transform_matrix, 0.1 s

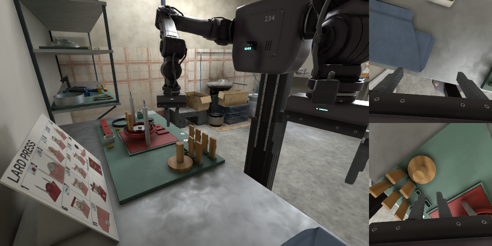R 484 -138 197, 0 0 -100, 77 -63 0, 24. L 506 331 265, 0 0 -100, 0 -100 0, 110. Base. Camera 869 387 451, -61 -71 -36, -76 65 0
right matrix: 0.634 0.774 -0.001 0.484 0.774 -0.634 -0.004 -0.138 -0.003 0.001 -1.000 0.197; gripper: 0.024
left matrix: 1.000 0.000 -0.002 0.506 0.000 -1.000 -0.003 0.331 -0.002 0.003 -1.000 0.265; gripper: 0.110
base: 0.000 0.000 0.000

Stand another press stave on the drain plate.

right matrix: 0.323 0.947 -0.001 0.435 0.947 -0.323 -0.005 -0.110 -0.005 0.001 -1.000 0.171
left matrix: 1.000 0.000 -0.001 0.505 0.000 -1.000 -0.001 0.331 -0.001 0.001 -1.000 0.265
